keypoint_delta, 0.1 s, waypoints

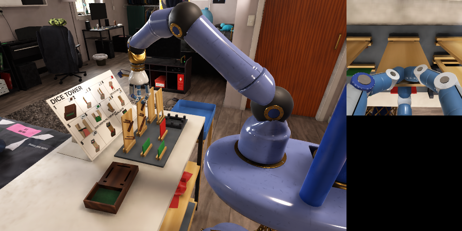R -158 407 872, -3 100 2, 74 1 67, 1, tips 0 -6 146, 6 3 144, -11 7 146. Base. Camera 594, 0 49 87, 100 0 0

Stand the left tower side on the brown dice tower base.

R500499501494501493506501503t500516490i483490487m523486484
